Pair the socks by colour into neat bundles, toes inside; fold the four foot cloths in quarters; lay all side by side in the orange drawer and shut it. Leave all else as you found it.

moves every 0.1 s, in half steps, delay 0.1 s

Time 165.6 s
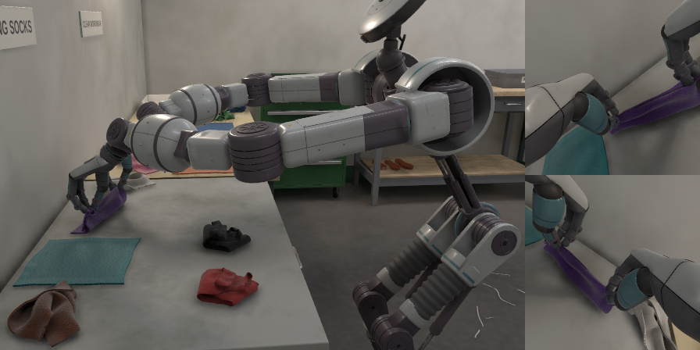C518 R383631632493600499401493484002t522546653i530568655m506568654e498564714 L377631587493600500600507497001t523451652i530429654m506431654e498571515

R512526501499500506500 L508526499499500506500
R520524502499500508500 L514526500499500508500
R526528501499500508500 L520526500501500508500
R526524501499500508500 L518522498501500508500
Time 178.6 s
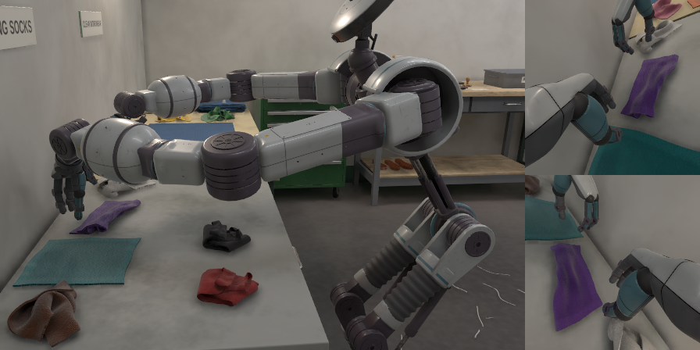C518 R373622635500600500420500440050t521523653i530593654m506593654e483560720 L372626570500600500562500422048t521476653i530408655m506408655e484573497

L498514532500532500500
L498514530500532500500t500499500i500501500
L500516530500532498500
L498516530500532498500
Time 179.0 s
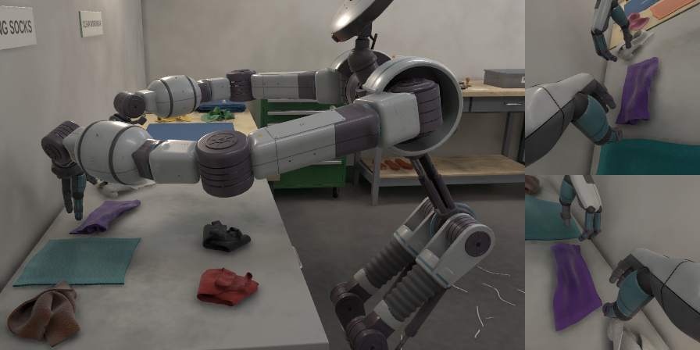C518 R373622635500600500420500440050t521523653i530593654m506593654e483560720 L371629577500600500541500409046t521476653i530409654m506409655e480574509

L496516530498532500500
L498518530498532500500
L499518528500532500500
L499520524500528500500t500499500m500501500
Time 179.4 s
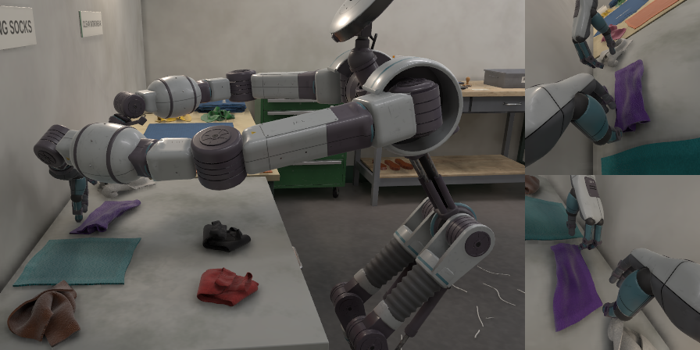C518 R373622635500600500420500440050t521523653i530593654m506593654e483560720 L371633584500600500518500402046t521475653i530409654m506409655e476574525

L500520518500520500500t500497500i500502500
L501520512498514500500t500499500i500501500
L500524504
L500524502i500499500
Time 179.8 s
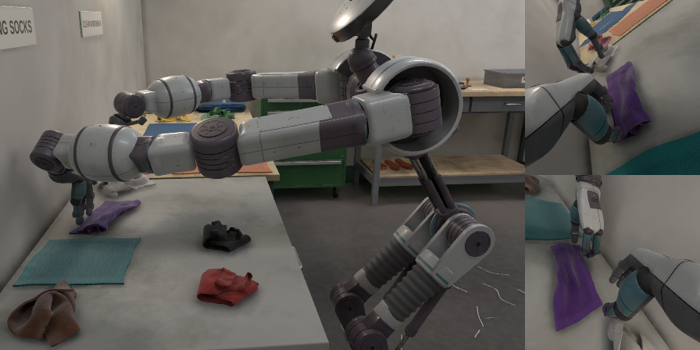C518 R373622635500600500420500440050t521523653i530593654m506593654e483560720 L371637587500600501503500400043t521474653i530411654m506410654e475572538

L500522498
L500516500
L500508500
hold
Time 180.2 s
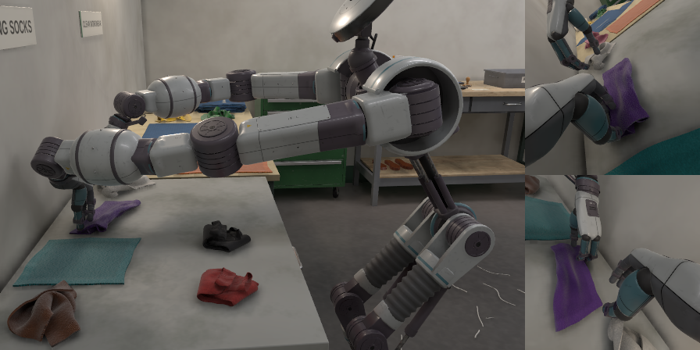C518 R373622635500600500420500440050t521523653i530593654m506593654e483560720 L371641587500600500504500400044t521474653i530410654m506410654e475574540

hold
Li500501500m500501500
Lt500498500m500502500
L500502502t500497500m500501500
L500502504t501491498i500505499m500503499
Lt501483496i500511498m500505498
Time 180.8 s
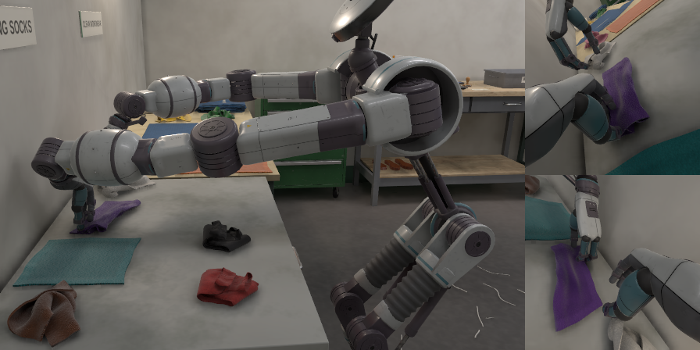C518 R373622635500600500420500440050t521523653i530593654m506593654e483560720 L371641587500600500504500400039t521471653i530412654m506412654e475574540

L500500504t502477494i500515497m500508498
Lt502481495i500512497m500507498
L500500504t501488497i500509498m500506499
L500500504t501492498i500508498m500505499
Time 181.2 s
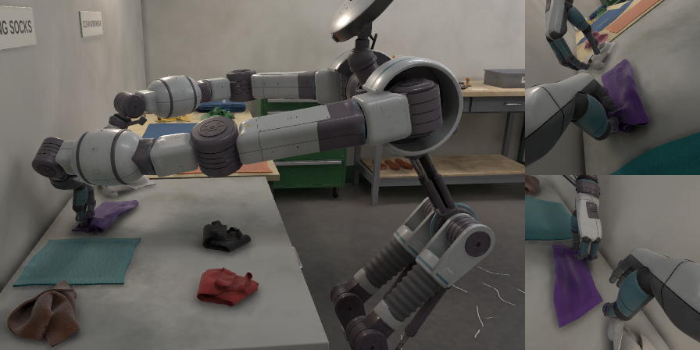C518 R373622635500600500420500440050t521523653i530593654m506593654e483560720 L371642588500600500504500400010t522452648i530422652m506420652e475573541

L499500506t501492498i499509498m500504500
Lt502492498i499509498m500504500
L499500506t502492498i499509498m500504500
Lt502491497i500510497m501505499
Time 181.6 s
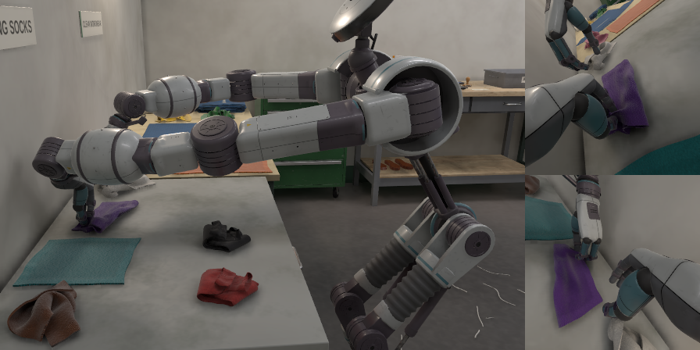C518 R373622635500600500420500440050t521523653i530593654m506593654e483560720 L371641589500600500504500400005t522450649i530425653m506424652e475573542

L499500506t502490497i500511497m501505499
Lt502489497
Lm500505499
L500502500t502488496i499512496m500506498
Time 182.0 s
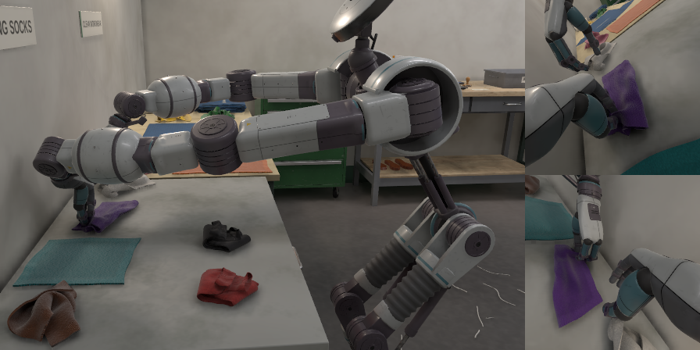C518 R373622635500600500420500440050t521523653i530593654m506593654e483560720 L371642590500600500504500400004t522450650i530426653m506425653e475573543

Lt502487496
Lm500506498
L500500502m500506498
Lt502487495i500513496m500507498
Lt502486495
Li500514496
Li500514495m501507498
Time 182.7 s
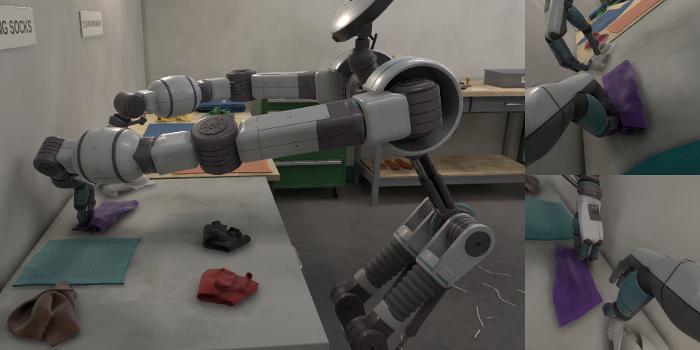C518 R373622635500600500420500440050t521523653i530593654m506593654e483560720 L371641590500600500504500400003t522450651i530427654m506427654e475573543

Lt502485495
Lt502484494i500514495m501507497
hold
L500498498t502485495m500507497
L504484500t501488496i499512496m500506498
L510468501t501489496i499511496
L512460503t501490497e505496442
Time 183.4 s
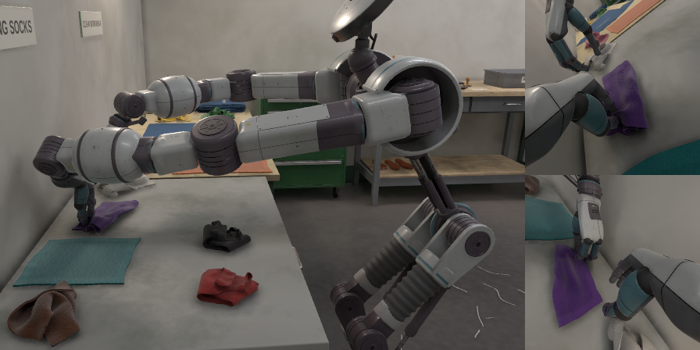C518 R373622635500600499420500440050t521523653i530593654m506593654e483560720 L371639590500600500504500400003t522450651i530427654m506427654e475573538

L514458502i499510497e502490450
L516460504t501491497e503492458
L516462504e505494462
L515464506t501491497e506494466
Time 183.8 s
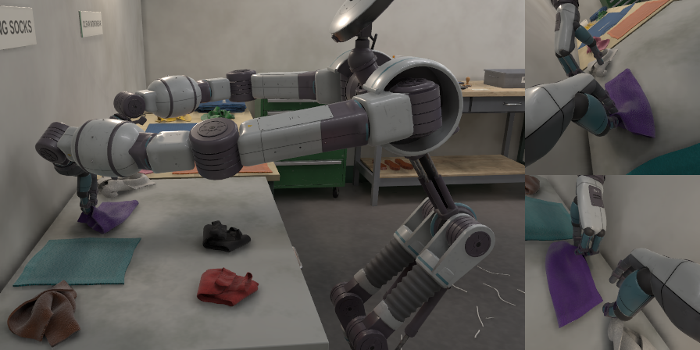C518 R373622635500600500420500440050t521523653i530593654m506593654e483560720 L374630591500600499504499400003t522451651i530427655m506427654e476572528

L518464504e504492466
L520464504e504492468
L522464505i500509497e506492466
L523464507e506492468
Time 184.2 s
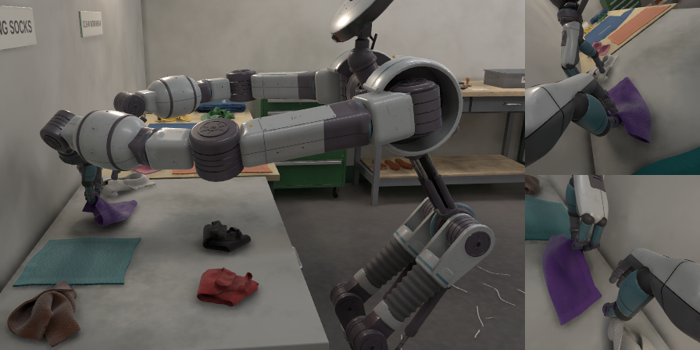C518 R373622635500600499420500440050t521523653i530593654m506593654e483560720 L378622592500600500504500400003t522451651i529427655m506427654e477570520

L525466507e506492468
L527468507t501491497
L526472505
L516482504
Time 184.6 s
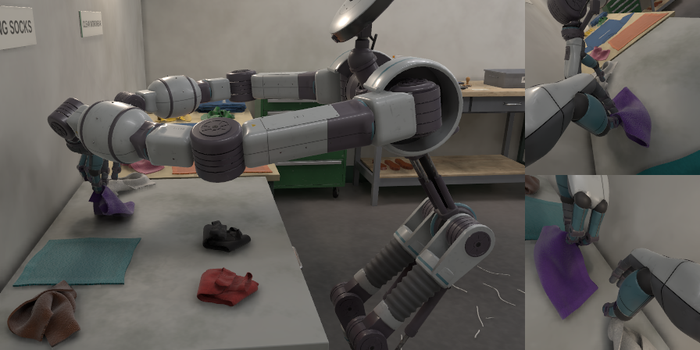C518 R373622635500600499420500440050t521523653i530593654m506593654e483560720 L384615594500600500504500400003t522451651i530427655m506427654e478568513

hold
hold
hold
hold
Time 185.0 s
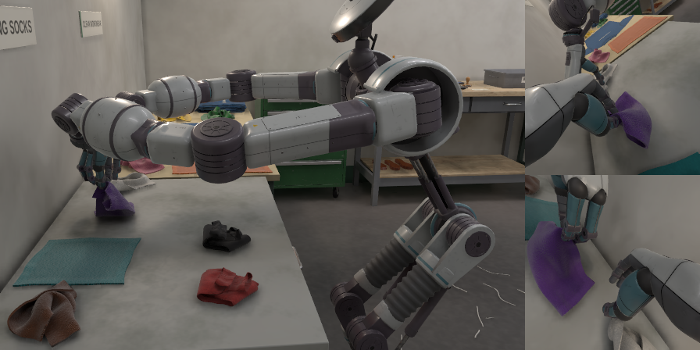C518 R373622635500600500420500440050t521523653i530593654m506593654e483560720 L385614594500600500504500400003t522451651i530427655m506427654e478568513

hold
hold
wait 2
L494516497
L491530493
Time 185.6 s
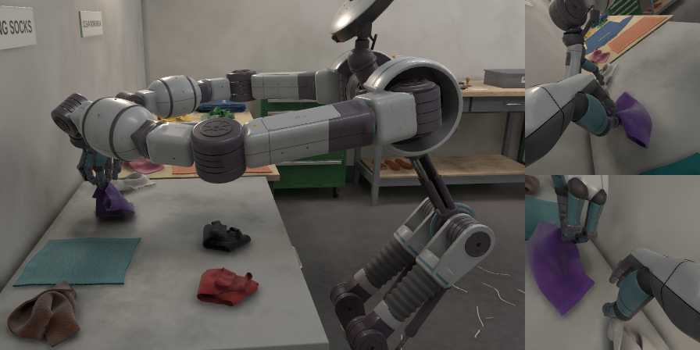C518 R373622635500600500420500440050t521523653i530593654m506593654e483560720 L385615594500600500504500400003t522451651i530427655m506427654e478569513

L487538490
L485536488
L485536488
L487536488
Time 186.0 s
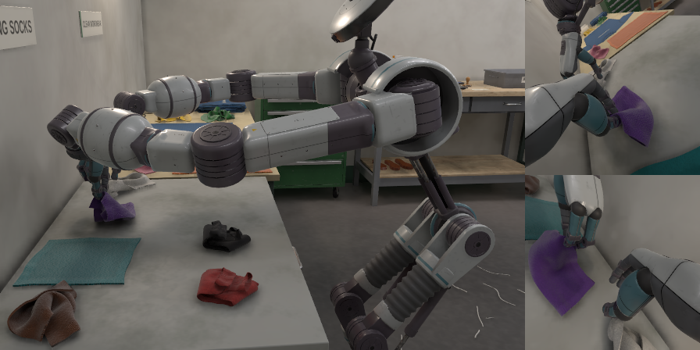C518 R373622635500600500420500440050t521523653i530593654m506593654e483560720 L382623591500600500504500400003t522451651i530427655m506427654e478572516

L487536488
L484534486
L482532484
L484530484e496502518
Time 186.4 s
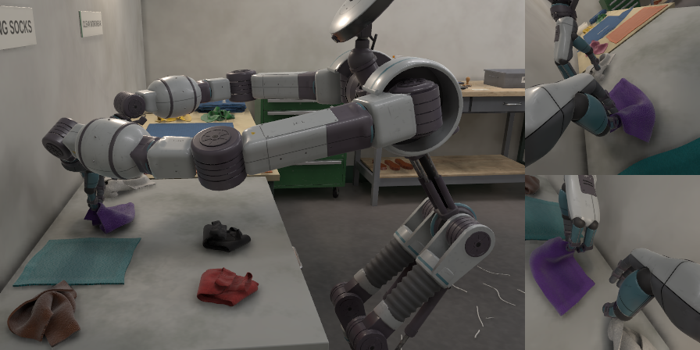C518 R373622635500600500420500440050t521523653i530593654m506593654e483560720 L379630588501600500504500400003t522451651i530427655m506427654e478575520

L486532484e498502516
L486532482500500502500e498506516
L490536485e498510514
L494536487
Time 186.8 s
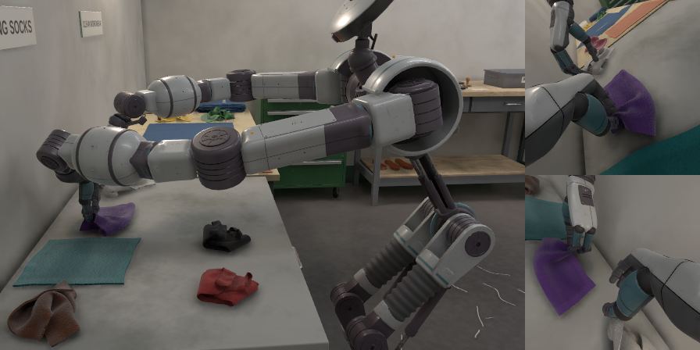C518 R373622635500600500420500440050t521523653i530593654m506593654e483560720 L376637585500600500504500400003t522451651i530427655m506427654e477576524

L497524494
hold
hold
hold
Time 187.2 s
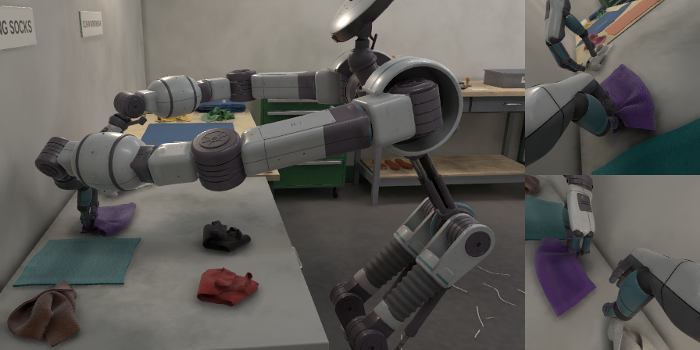C518 R373622635500600500420500440050t521523653i530593654m506593654e483560720 L375640584500600500504500400003t522451651i530427655m506427654e477577525

L501504494t501492498m500505498
L499504490t501495499i500506498m500503499
L499504488t500504501i500500499m500498500
L499504490t500507502i500499500m500499500
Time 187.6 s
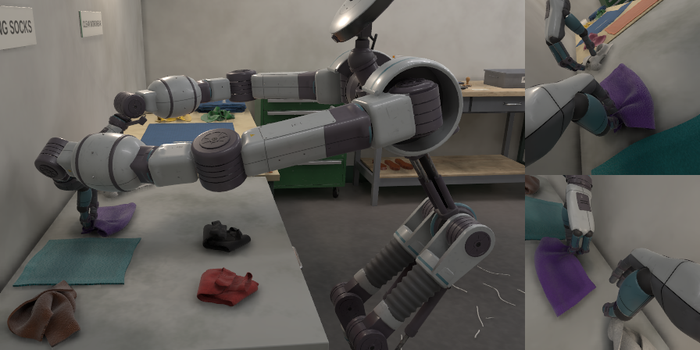C518 R373622635500600500420500440050t521523653i530593654m506593654e483560720 L375640583500600500504500400005t522452652i530427655m505427655e477577524

L501506490t500511501i500495500m500495500
L501504492t500507501i500498500m500498500
L501504492t500509500i500495500m500496500
L501504492t500502500i500497500m500499500
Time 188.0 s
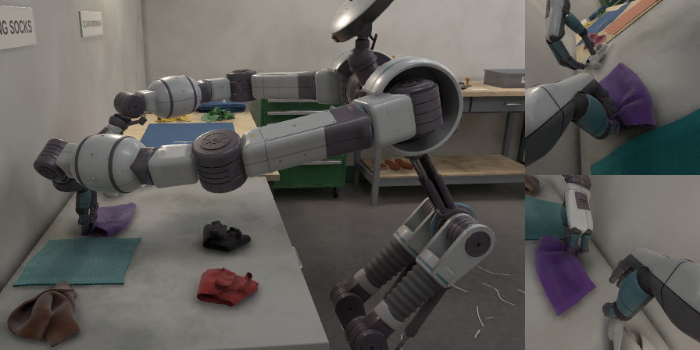C518 R373622635500600500420500440050t521523653i530593654m506593654e483560720 L375641581500600500504500400019t521462653i530423654m505423654e478577523

L499504492t500504500i500494500m500496500
L499502494t500501500i500496500m500498500
L501502494t500504500i499494500m500495500
L501504494t500502500i499496500m500498500
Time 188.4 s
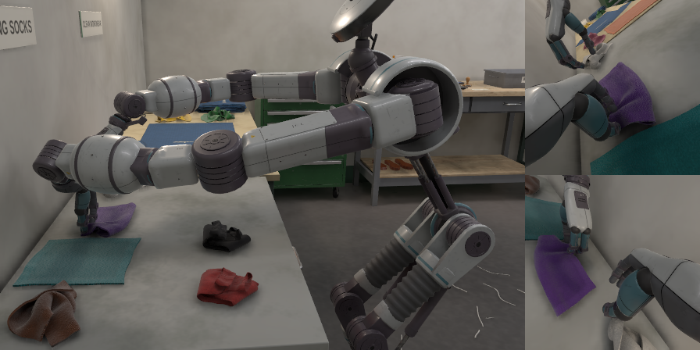C518 R373622635500600500420500440050t521523653i530593654m506593654e483560720 L375641580500600500504500400026t521465653i530417654m505419654e478578522

Lt500505500i500493500m500495500
L498502496t500502500i500496501m500498500
Lt500505500i500493501m500495500
Lt500507500i500490500m500493500
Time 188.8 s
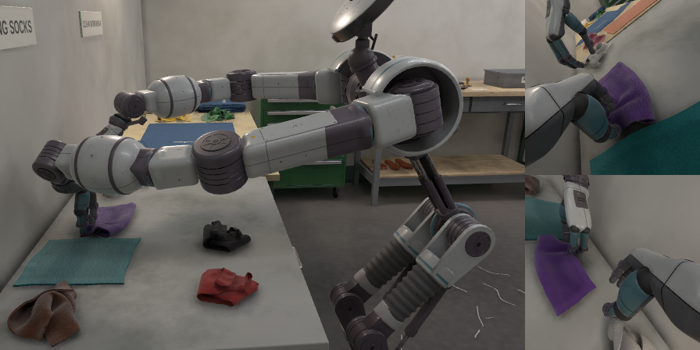C518 R373622635500600500420500440050t521523653i530593654m506593654e483560720 L375641579500600500504500400034t521469653i529413654m505415654e478578522

Li500490500
Li500492500
hold
L500502500
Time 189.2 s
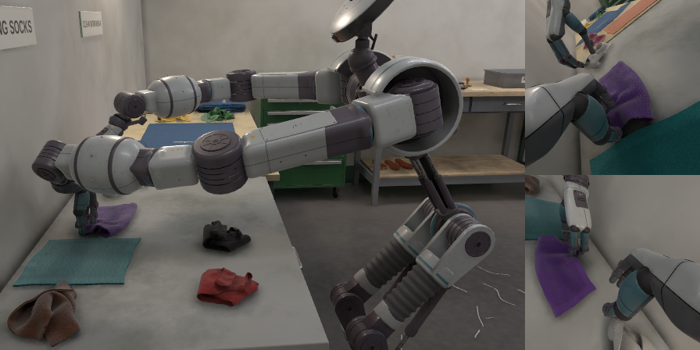C518 R373622635500600500420500440050t521523653i530593654m506593654e483560720 L375641579500600500504500400048t521475653i529405654m505409654e478578522

L502496500i501499501
L506486501i501500501
L512466501i501501501
L520452500i500502500
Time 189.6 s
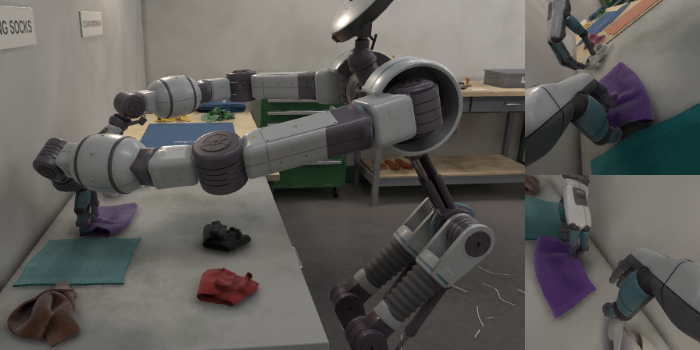C518 R372623635500600499420500440050t521523653i530593654m506593654e483560720 L377638579500600500504500400048t521475653i530404655m505409654e478577518

L531454496i500504500
L539466491e518494436
L550478484
L555486480
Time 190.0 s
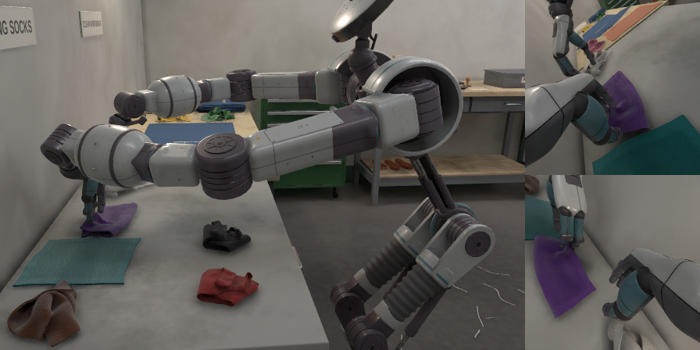C518 R373622635500600499420500440050t521523653i530593654m506593654e483560720 L385629577499600499504500400046t521475653i530408655m505409654e482576504

L538496484
hold
hold
hold
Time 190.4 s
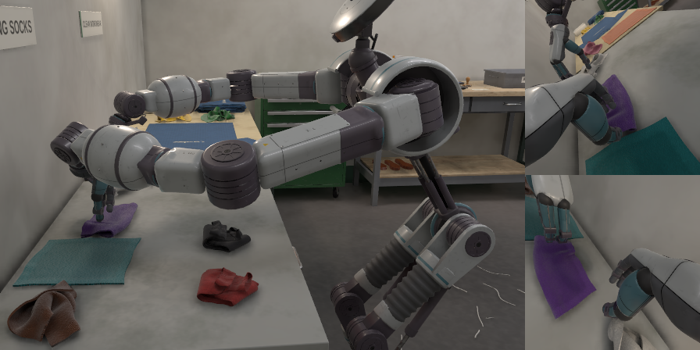C518 R373622635500600500420500440050t521523653i530593654m506593654e483560720 L390629575500600500504500400046t521475653i530408655m505409654e485577498

hold
hold
L493506507500508500500
L486516516500514500500
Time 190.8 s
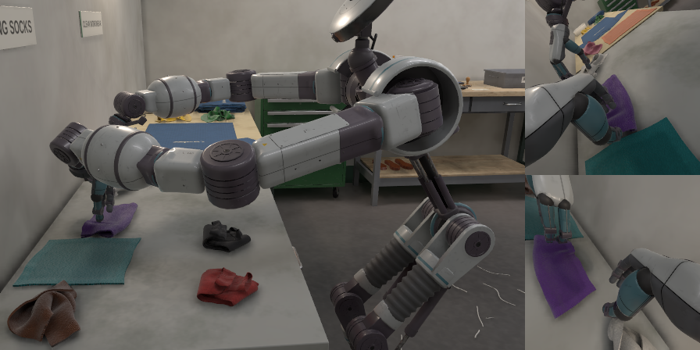C518 R373622634500600500420500440050t521523653i530593654m506593654e483560720 L389629576500600500502500400046t521475653i530408655m505409654e484577500

L483522520500516500500
L484524516500514500500
L489522511500510500500
L493522507498506500500
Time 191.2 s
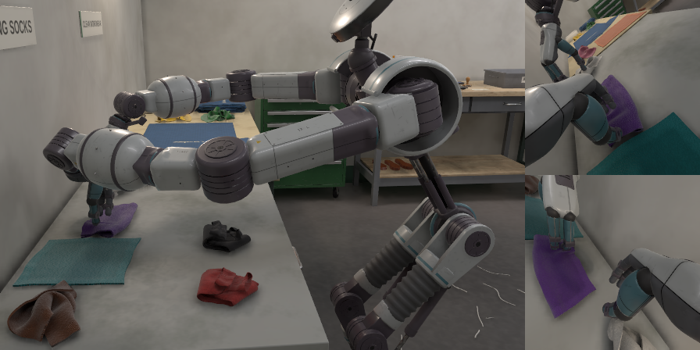C518 R372623635500600500420500440050t521523653i530593654m506593654e483560720 L386634580500600501491501400046t521475653i530408655m505409654e481578510

L498524504498504500500
L498526502
L500528500
L500526502t500499500i500503499m500502500
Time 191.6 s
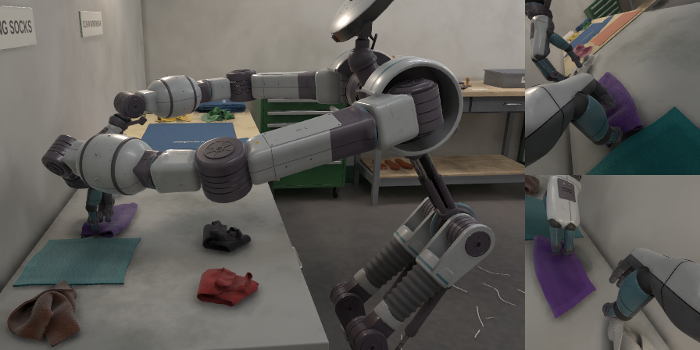C518 R373622635500600500420500440050t521523653i530593654m506593654e483560720 L386640580500600500490500401046t521475653i530408655m505409654e481580513

L500516502t501500500i500502499m501500500
L499504506t501492499i499507499m501502499
L501502506t501483497i499511498m500505499e498494498
L501502506t502476494i499516496m500507498
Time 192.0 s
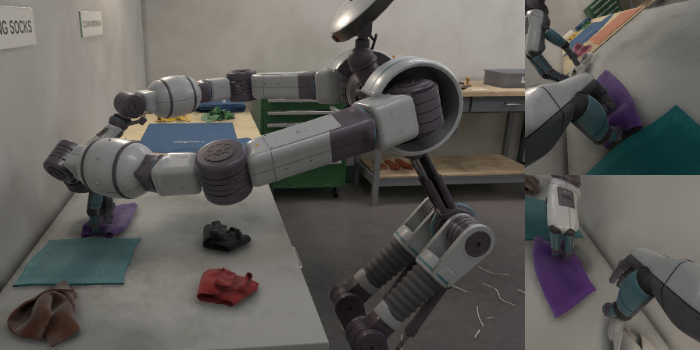C518 R373622635500600500420500440050t521523653i530593654m506593654e483560720 L386642581500600500490500401034t522468652i530415654m506412653e480581514

L500500504t502480495i500514497m500508499
L499502506t501486497i500510498m500507499
L501502506i500507499m500506499
L502500504t500491497i500508498m500505499
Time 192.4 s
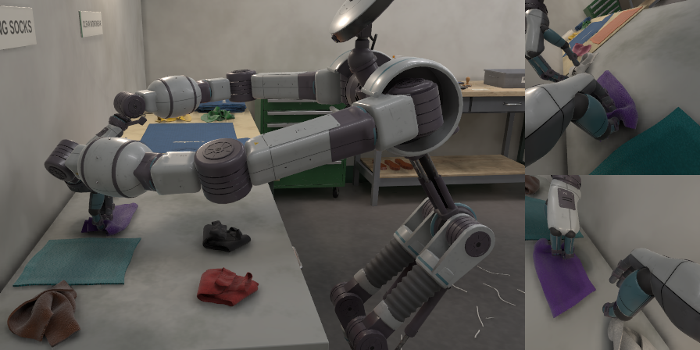C518 R373622635500600500420500440050t521523653i530593654m506593654e483560720 L386642582500600500490500401010t524453649i529425652m506420652e480581514

L500500504t500490497i500510498m500506500
L500500504t500489496i500511497m500505499
L502502504m500505499
L502502504t500487496i500512497m500505499
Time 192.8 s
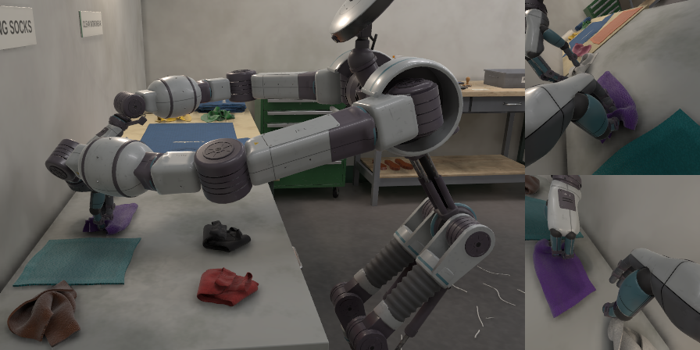C518 R373622635500600500420500440050t521523653i530593654m506593654e483560720 L386641583500600500490500401008t524453650i529426653m506424652e480581514

L500502504
L500500504t500486496m500505499
Lt500484495i500513496m501505499
hold
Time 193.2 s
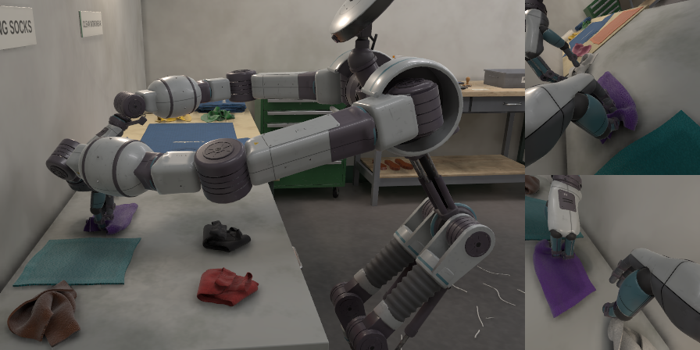C518 R373622635500600500420500440050t521523653i530593654m506593654e483560720 L386641584500600500490500401007t524453651i530427654m506426653e480581515

Lt500483494i499514495m501506498
L500502502
Lm500506498
L500502502i500515495
hold
Lm500506498
Lt500482494
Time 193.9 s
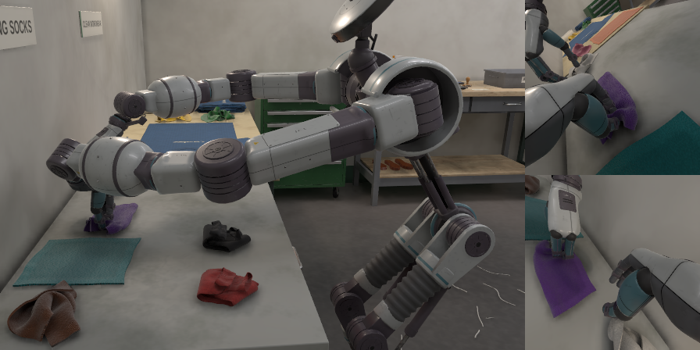C518 R373622635500600500420500440050t521523653i530593654m506593654e483560720 L386641584500600500490500401006t524454651i530427654m506427654e480581515

hold
Li500515495
Lt500481493m500507497
Li500516494
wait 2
R506496515 L500488502498500500500t500484495i499514495m501506498
R512492532 L502474502496498502500t500486495i499513495m501505498
R517490542 L502468504492498501500t500487496i500512496
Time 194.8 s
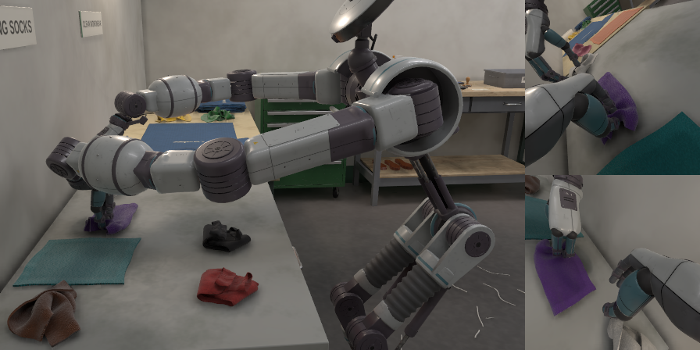C518 R374622638500600500420500440050t521523653i530593654m506593654e485560722 L386639584500600498490498400006t524454652i529427654m506427654e480579514

R519490541 L503470506490496501500
R519490543 L501470508490496501500t499488496i500511496
R521492545 L501472508490496501500t499488496m500504498
R522492549e532488536 L501472512486496500500t499489496
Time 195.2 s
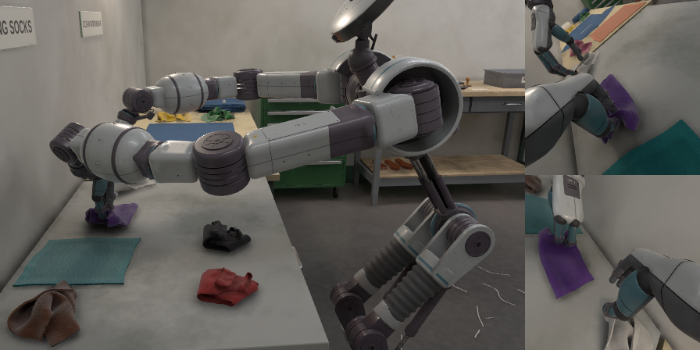C518 R378619647500600500420499440050t521523653i530593654m506593654e491559730 L386633585499600491493491401007t524454652i530427654m506427654e479575514

R524492555 L502472520484496502500t499489497i500510497
R527488560 L503470529480494502500
R529490562 L506474535478494499500e486460537
R527490560 L503476541476494501500e484456546
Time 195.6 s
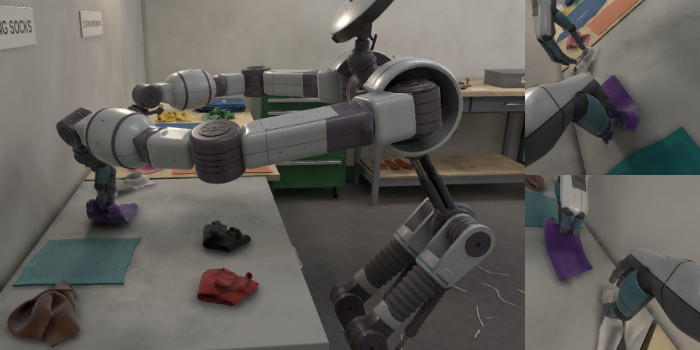C518 R384617659500600500420499440050t521523653i530593654m506593654e499557738 L387627590500597476497476403007t523455653i530428654m506427654e476568519

R525492557 L501482540476492501500e486464553
R524494551 L503490539478492499500e487472555
R523496545 L502496536480494500500m500504499
R521496541 L501502538480494500500
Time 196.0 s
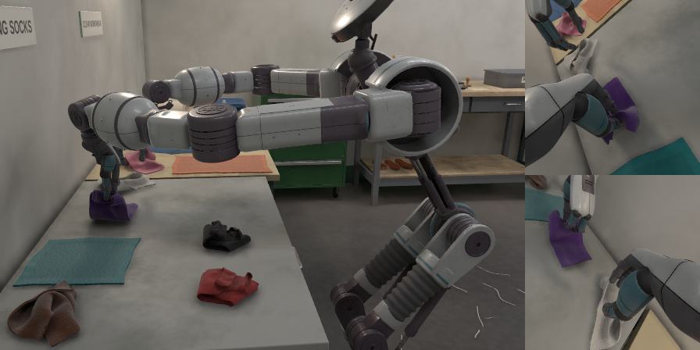C518 R389616671500600499420499440050t521523653i530593654m506593654e507557745 L388624598502592461502461408007t523456653i530429654m506427654e474561531

R519496539 L501504538480494500500
R518496536 L501508538480494500500t500487496i499509497m500504498
R516496532 L502512536480494500500
R513496528 L502514534482494500500
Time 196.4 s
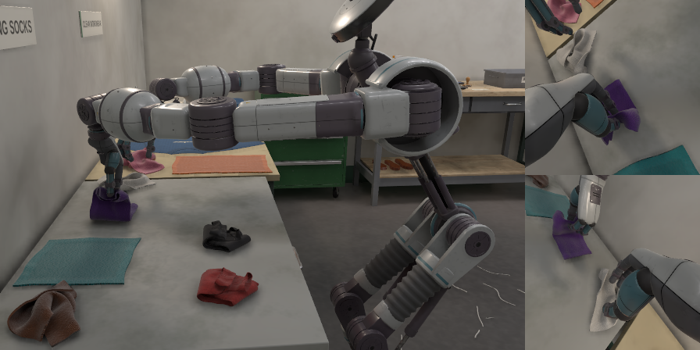C518 R393615679500600499420499440050t521523653i530593654m506593654e513556749 L388626606505585448506447415007t523456653i530430654m506428654e473559547

R510498521 L500514532484494500500
R508500517 L501516528484494500500
R505500513 L501518526486496498500
R503500510 L501522524486496498500
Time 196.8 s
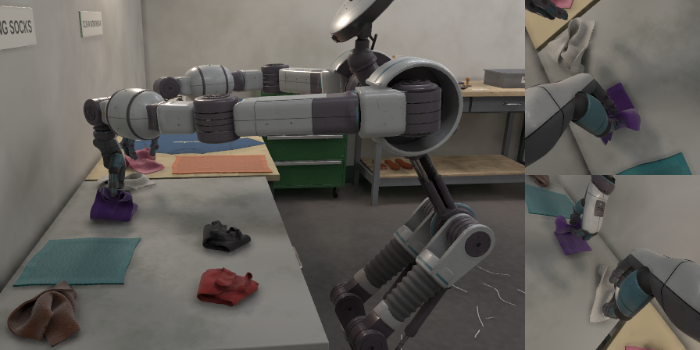C518 R395615682500600500420500440050t521523653i530593654m506593654e515556751 L388629611508579439509438422007t523457653i530430654m506429653e474560563

R503500510 L499526522486496498500
L498528520488496501500
R502500504 L500526518490496501500
L503518510
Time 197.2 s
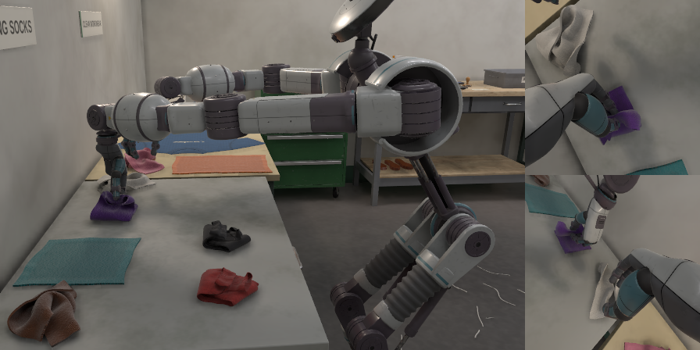C518 R395615684500600500420500440050t521523653i530593654m506593654e516556751 L388634615511573433511432428007t522457653i530430654m506429653e480563584

hold
L497502496498502502500
L498500498
R500500502
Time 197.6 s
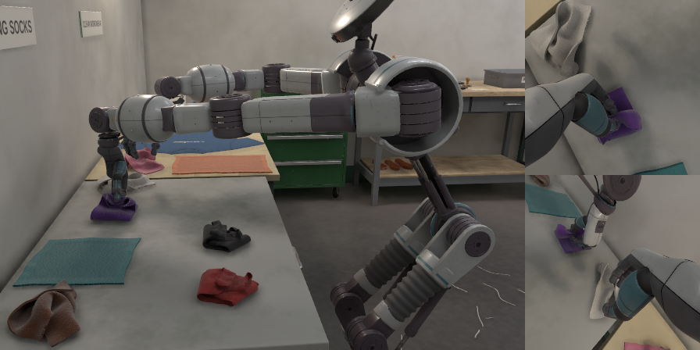C518 R395615684500600500420500440050t521523653i530593654m506593654e516556751 L389635615511572431511431429007t522457653i530430654m506429653e481563586

hold
hold
hold
L500504500502498500500t500487496i500507498m500503499
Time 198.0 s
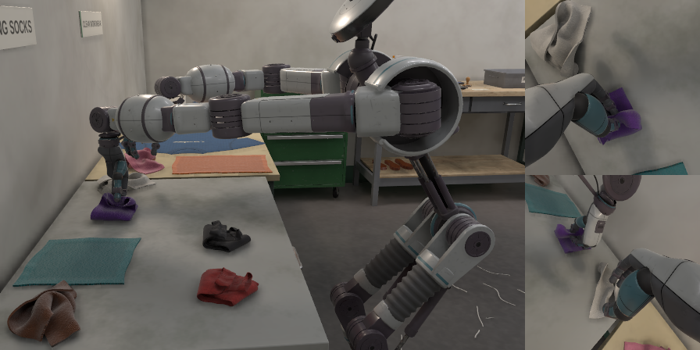C518 R395615684500600500420500440050t521523653i530593654m506593654e516556751 L389635616510572431511431429007t522457653i530430654m506429653e480563585

L498506502t500488496
L498508504504500500500t500491498i500504499m500502500
Lt499497499i500499500m500499501
L500502500504500500500t499502500i500495500m500496501
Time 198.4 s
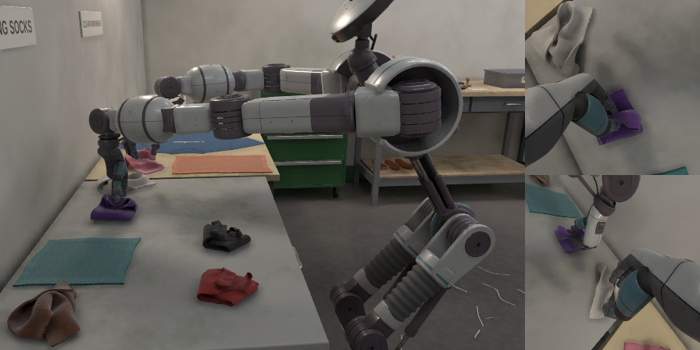C518 R395615684500600500420500440050t521523653i530593654m506593654e516556751 L388637616511573433512432427008t522457653i530429654m505428654e480564585

L500500502504500500500t499500500i500497500m500498500
L498500498504500500500t499504500i500495500m501496500
L500500502504500500500t499502500i500498501m501498500
L500498500504500500500t499505499i500496500m501495499
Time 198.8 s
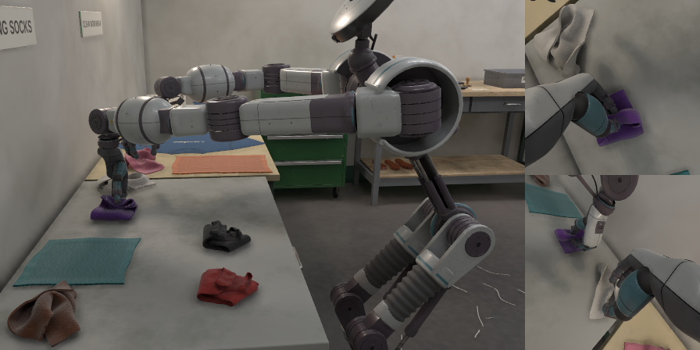C518 R395615684500600500420500440050t521523653i530593654m506593654e516556751 L388637617510575435512434426017t522461654i530423655m506423655e479564579

L500498502504500500500t499502500i500499500m500498500
L500498500504500500500t500504500i500497500m500497500
L500498498506500501500t500501500i500498500
L500498500508500501500t500504500i500495500m500496500
